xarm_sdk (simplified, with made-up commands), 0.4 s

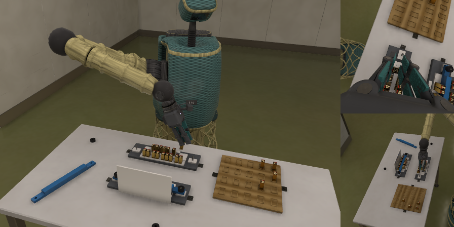R 571 -64 990, 14 41 -90, 95 -30 1, 18. Base. Camera 1622 -180 1703, -87 4 -49, 4 100 2
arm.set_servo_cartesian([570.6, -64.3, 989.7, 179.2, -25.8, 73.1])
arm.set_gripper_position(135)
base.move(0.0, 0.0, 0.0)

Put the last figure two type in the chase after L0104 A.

arm.set_servo_cartesian([561.8, -78.2, 970.6, 179.4, -25.4, 73.1])
arm.set_gripper_position(0)
